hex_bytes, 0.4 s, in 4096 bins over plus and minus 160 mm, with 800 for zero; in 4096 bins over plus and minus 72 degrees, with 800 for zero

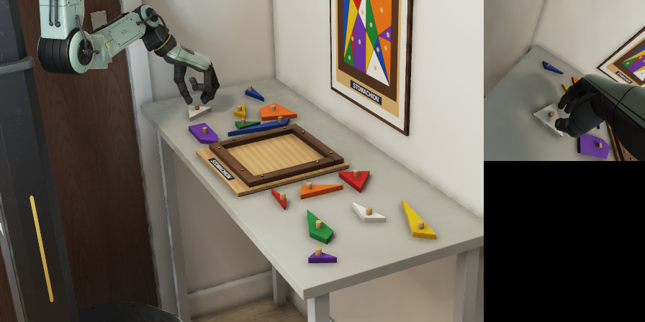R -171 779 2052, 0 100 0, 99 0 17, 22, tips 19 36 149, 30 76 150, 9 77 150, -13 48 80. Base. Camera 834, -3 43 90, 100 6 0

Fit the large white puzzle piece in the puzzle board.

8D47F38D980B802801EE180185E8008007968008007AB800800800800800800800
